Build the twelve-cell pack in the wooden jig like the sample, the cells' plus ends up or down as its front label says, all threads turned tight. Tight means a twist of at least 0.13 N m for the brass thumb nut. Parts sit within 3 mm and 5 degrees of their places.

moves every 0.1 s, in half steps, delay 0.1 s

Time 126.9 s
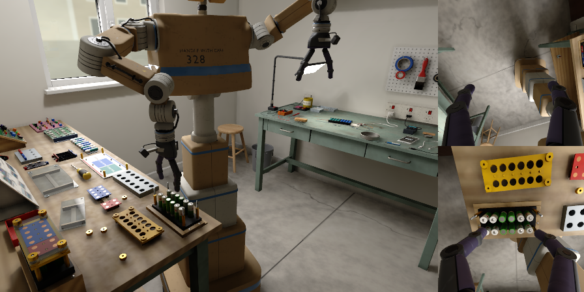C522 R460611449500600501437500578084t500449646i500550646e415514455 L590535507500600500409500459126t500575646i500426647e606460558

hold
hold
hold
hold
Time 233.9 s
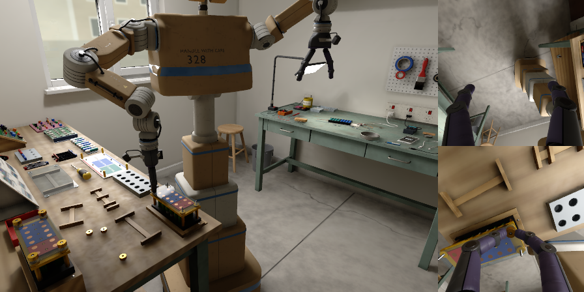C522 R445622459500600500477500597011t500485645i500513646e399523461 L590535507500600500409500459126t500575646i500426647e606460558

R499496502500610500500
R499496502500612500500
R499498502500612500500
R499496502500610500500e501508503
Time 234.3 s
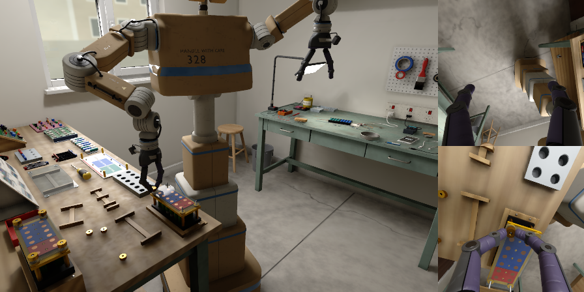C522 R445622459500600500557500582011t500485645i500513646e398526462 L590535507500600500409500459126t500575646i500426647e606460558

R498496503500606500500
R498496503500582500500
R498496503500550500500
R498498503500526500500
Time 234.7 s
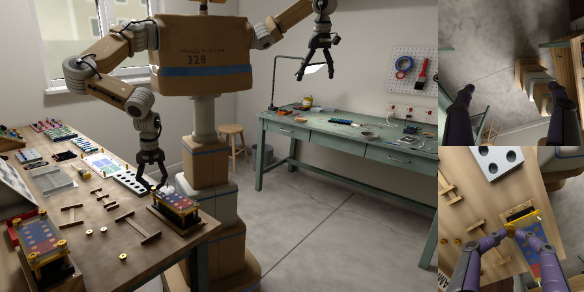C522 R445622459500600499597500523011t500486645i500513646e397528463 L591535507500600500409500459126t500575646i500426647e606460559

hold
hold
R498496503500500500500t500513494i500479490
R498496503500504500500t500521490i500469483
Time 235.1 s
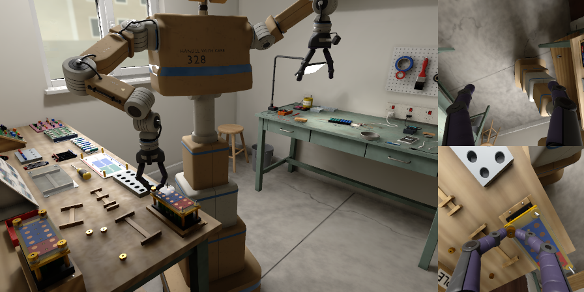C522 R445622459500600499599500511011t500486645i500514646e397529464 L590535507500600500409500459126t500575646i500426647e606460559

R498496503500514500500t500522489i500467481
R498496503500526500500
R499496502500532500500
R499496502500536500500
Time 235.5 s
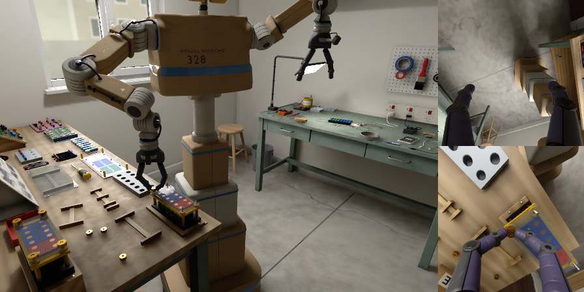C522 R444622459500600499600500500010t500487645i500513646e397529464 L590535507500600500409500459126t500575646i500426647e606460559

R498496503500536500500
R498496503500534500500
R499496502500522500500
hold
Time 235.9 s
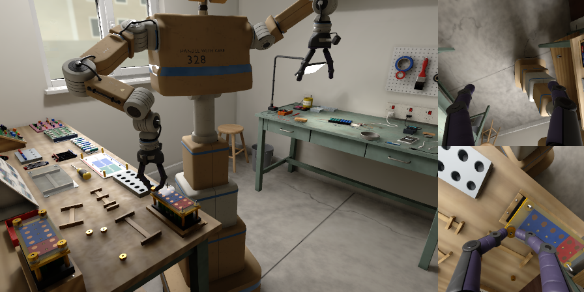C522 R444622459500600500597500474010t500487645i500513646e397530464 L590535507500600500409500459126t500575646i500426647e606460559

hold
R498496503500516500500
R498496503500528500500
R499496502500520500500
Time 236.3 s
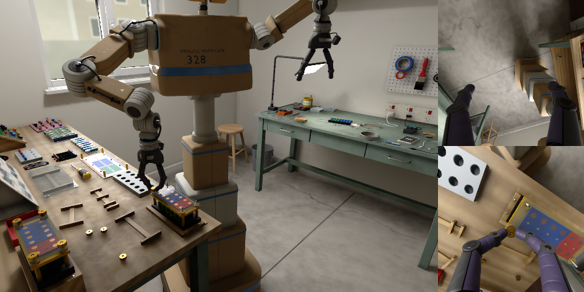C522 R444622459500600500594500466010t500487645i500513646e397530465 L590535507500600500409500459126t500575646i500426647e606460559

R499496502500508500500
hold
hold
R498496503500516500500
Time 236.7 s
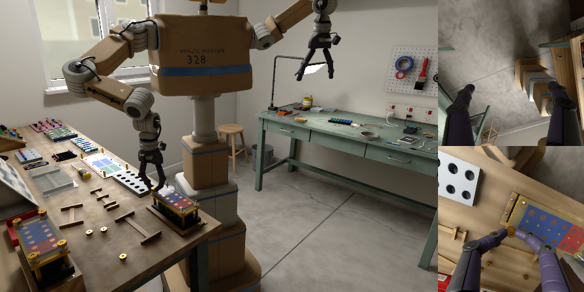C522 R444622459500600500591500458010t500487645i500513646e397531465 L590535507500600500409500459126t500575646i500426647e606460559

R498496503500528500500e502496497
R498496503500522500500
hold
hold
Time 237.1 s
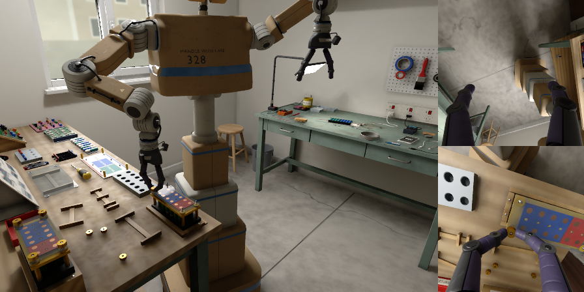C522 R444622459500600500584500446010t500487645i500513646e397530464 L590535507500600500409500459126t500575646i500426647e606460559

R499496502500516500500i500466480
R499496502500528500500
R498496503500520500500
R498496503500508500500
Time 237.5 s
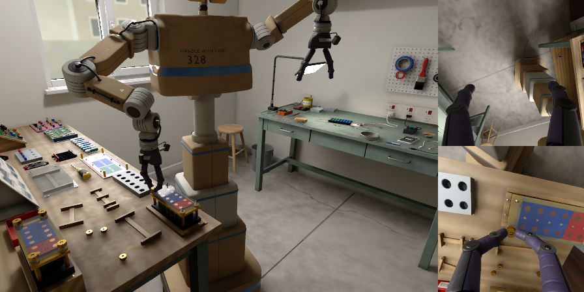C522 R444622459500600500578500437010t500487645i500513646e396531465 L590535507500600500409500459126t500575646i500426647e606460559

hold
hold
R498496503500516500500
R498496503500530500500
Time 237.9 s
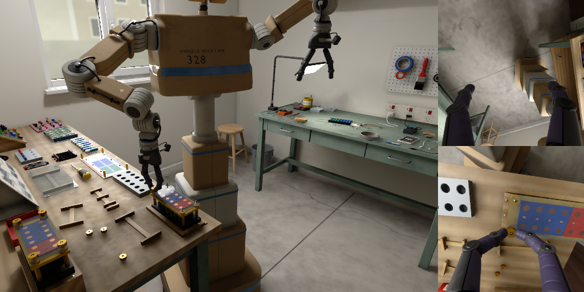C522 R444622459500600500575500434010t500487645i500513646e396531465 L590535507500600500409500459126t500575646i500426647e606460559

R498496503500522500500
hold
hold
R499496502500516500500
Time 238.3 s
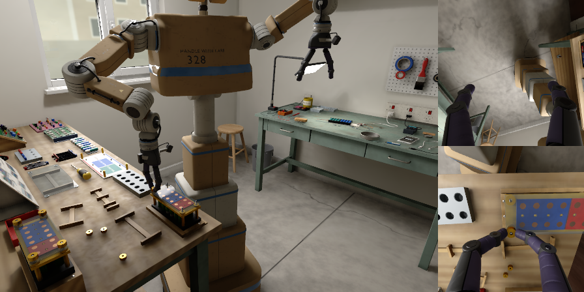C522 R444622459500600500565500424010t500487645i500513646e396531465 L590535507500600500409500459126t500575646i500426647e606460559

R498496503500528500500
R498496503500522500500
hold
hold
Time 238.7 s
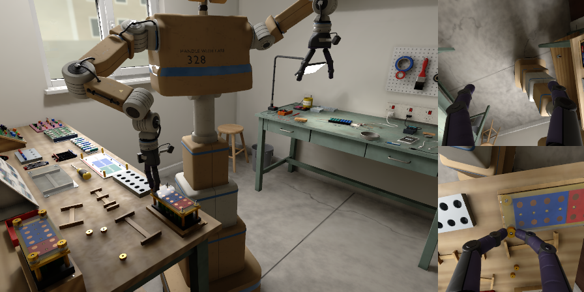C522 R444622459500600500555500416010t500487645i500513646e396532465 L590535507500600500409500459126t500575646i500426647e606460559

R498496503500516500500
R498496503500528500500
R498496503500522500500
hold
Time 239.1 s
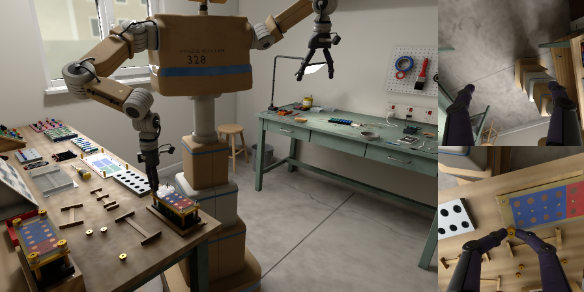C522 R444622459500600500545500411010t500487645i500514646e396532466 L590535507500600500409500459126t500575646i500426647e606460559

hold
R498496503500516500500
R498496503500528500500
R496496502500522500500
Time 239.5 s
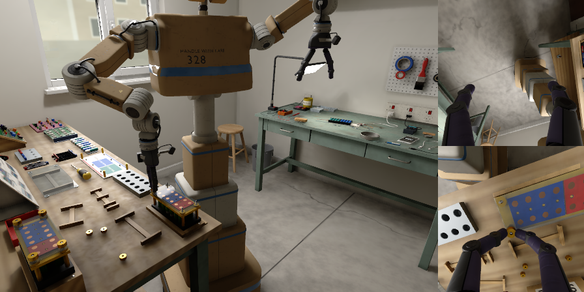C522 R444622459500600500538500408010t500487645i500514646e396532466 L590535507500600500409500459126t500575646i500426647e606460559

hold
hold
R498496503502516501500
R498496503502530501500
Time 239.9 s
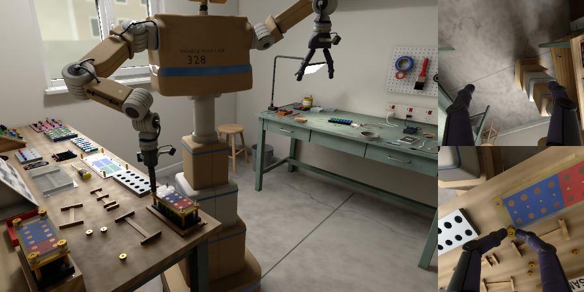C522 R444622459501600500529500404010t500486645i500514646e395533466 L591535507500600500409500459126t500575646i500426647e606460559

R498496503499522502500
R498496503499508502500
R498496503500502500500
hold
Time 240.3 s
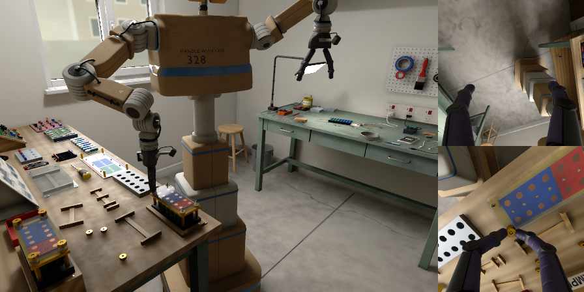C522 R444622459500600500516500401010t500486645i500514646e396533466 L590535507500600500409500459126t500575646i500426647e606460559

R499496502500504500500
R501496503500516500500
R502496504500526500500t500518491i500470483
R506496501499520497500t500514493i500483491
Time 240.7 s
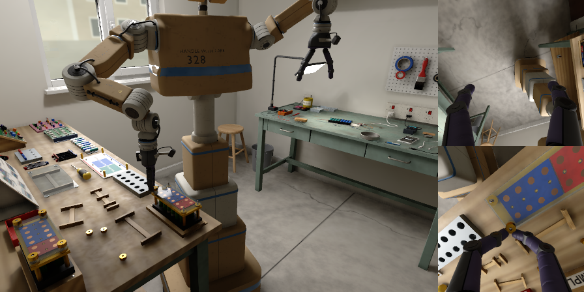C522 R443622459499600500511500401000t500493642i500500640e395533467 L590535507500600500409500459126t500575646i500426647e606460559

Rt500511495i500487494
Rt500508497i500491497
Rt500505498i500495498
Rt500501500i500501501
R504498500t500501501i500502502
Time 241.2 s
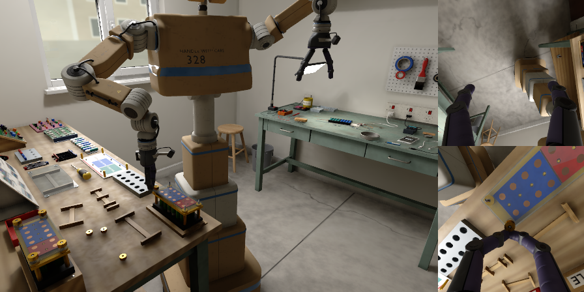C522 R443622459500600500502500400000t500493643i500501642e395533467 L590535507500600500409500459126t500575646i500426647e606460558

R502498501t500499501i500504502
R501496503500500500500t500497502i500506503
R499496502i500506502
R499496502t500497501i500505502
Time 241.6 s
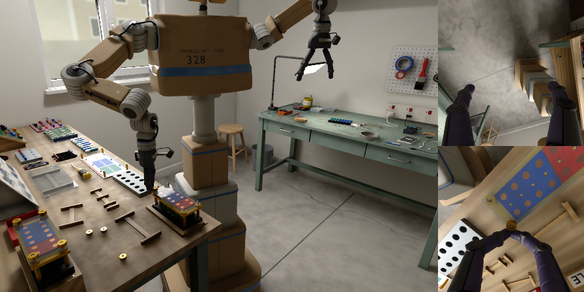C522 R442622459500600500502501400000t500491645i500506644e394533467 L590535507500600500409500459126t500575646i500426647e606460558

R497496501
R494496501t500498500
R493496503t500497501i500504501
R493490503
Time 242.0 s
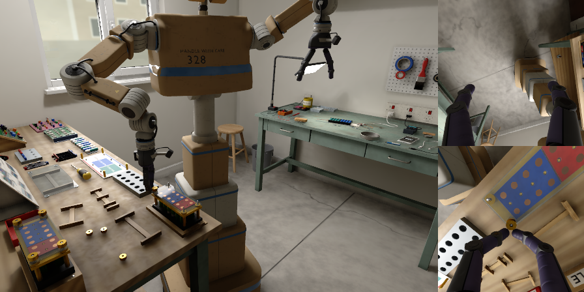C522 R441622459500600500502500400004t500489645i500509646e394533467 L591535507500600500409500459126t500575646i500426647e606460558

R494480501e497484493
R499470502e501474487
R502464501e502470485
R512472503e513476482
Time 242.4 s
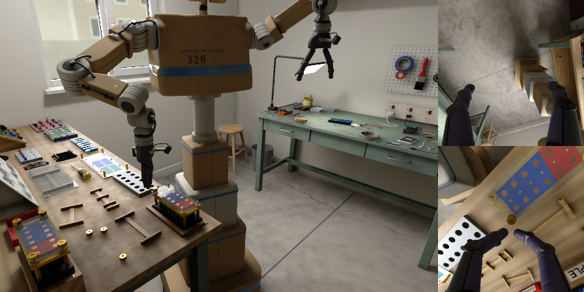C522 R441618459500600500502500400009t500487646i500512646e392530466 L590535507500600500409500459126t500575646i500426647e606460558

R521482504e524482480
R517490503
R506494501
hold
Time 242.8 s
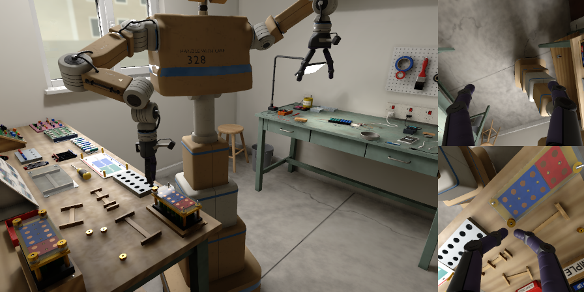C522 R444615459500600500502500400009t500487646i500512646e395526463 L591535507500600500409500459126t500575646i500426647e606460558

hold
Rt500494500i500506500
Rt500490500i500511500
Ri500510500
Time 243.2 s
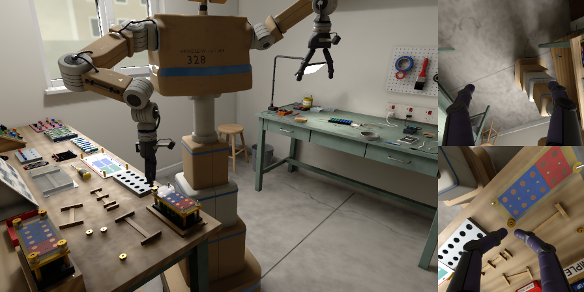C522 R444615459500600500502500400014t500484646i500515646e395526463 L590535507500600500409500459126t500575646i500426647e606460559

hold
hold
hold
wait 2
R492494495500484500500e499484494
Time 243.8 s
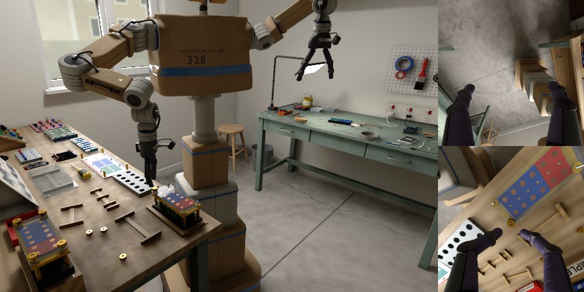C522 R444615459500600500502500400029t500477646i500523646e396526463 L590535507500600500409500459126t500575646i500426647e606460558

R482492487500464500500e493472493
R471492475498442499500
R462496467498422499500
R458496462500412500500
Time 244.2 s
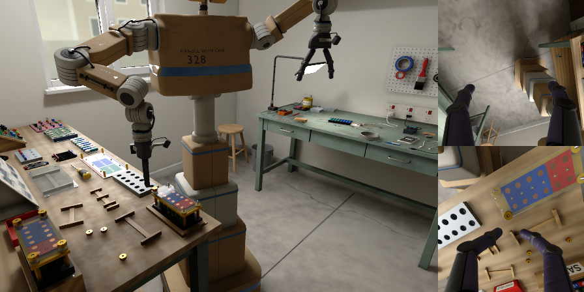C522 R439614455500600500534500406030t500477646i500523646e393522463 L591535507500600500409500459126t500575646i500426647e606460558

R458496462500412500500
R458498462500410500500
R458498462497410501500
R458496462497408501500
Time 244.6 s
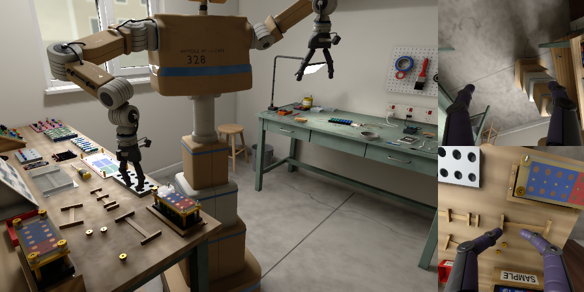C522 R430614446500600500584500446030t500477646i500523646e388518464 L590535507500600500409500459126t500575646i500426647e606460558

R456496461499408502500
R458496462500410500500
R458498465500410500500
R460498463500410500500
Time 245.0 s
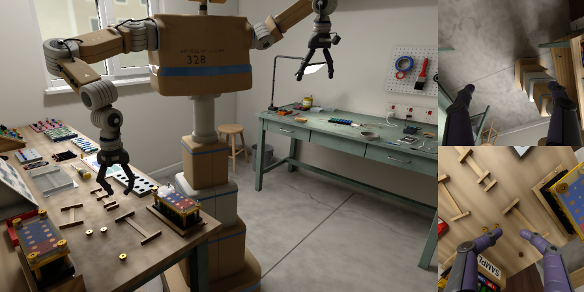C522 R421614437500600500599500511030t500477646i500523646e385516465 L590535507500600500409500459126t500575646i500426647e606460559

R460498463499410502500
R467502470497414501500
R474510477497424501500e513494491
R479532485499450502500
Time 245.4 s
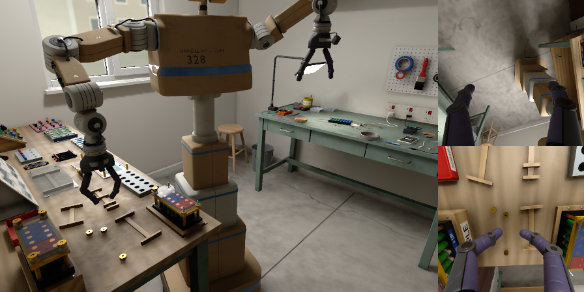C522 R413615429500600500573500568030t500477646i500523646e385514464 L590535507500600500409500459126t500575646i500426647e606460559

R486550489
R493560496
R500560500498500499500
R501554503
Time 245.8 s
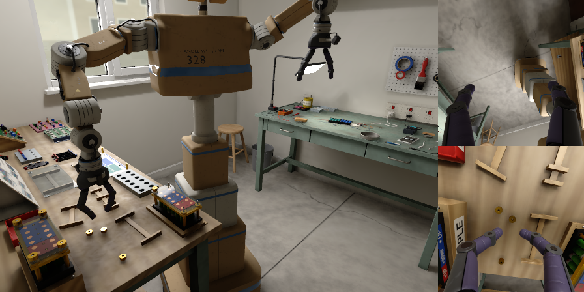C522 R411625427500600500562500578030t500477646i500523646e391518463 L590535507500600500409500459126t500575646i500426647e606460559

R500542504
R500520504
R502504504
R501498503
